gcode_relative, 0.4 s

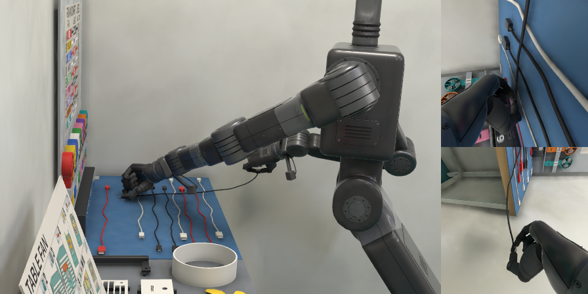R 292 -436 41, 17 -74 -65, 98 22 0, 5, tips 17 33 106, 18 60 109, 6 45 62, -10 43 56, -22 42 51. L 637 -116 2, 65 40 -64, -53 85 0, 1, tips 17 -36 106, 18 -60 108, 6 -45 63, -10 -41 57, -21 -41 51. Base. Camera -12 1591 601, 20 -95 -23, -97 -22 6

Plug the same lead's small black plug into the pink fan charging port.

T1 G91 G1 X0.7 Y1.4 Z-15.7 A0.0 B0.0 C0.0 S0.0
T2 G91 G1 X0.0 Y1.2 Z28.3 A0.0 B0.0 C0.0 S0.0
T2 M100 (thumb) 0.0 4.4 4.4
T2 M100 (index) -0.9 -5.1 5.2
T2 M100 (middle) 0.0 -0.8 -1.6
T2 M100 (ring) 0.4 -1.7 -0.7
T2 M100 (little) -0.4 -1.0 -0.8
